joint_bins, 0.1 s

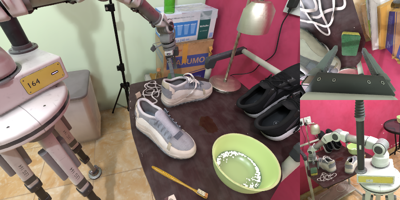R joints -69 80 5 50 -19 41 65, 271 640 65, 19 12 -97, -32 95 6, 80. Torso joints 327. Camera 603 -81 537, -44 62 -65, 84 54 -4

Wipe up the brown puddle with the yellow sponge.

128 136 128 118 128 130 126 255 128
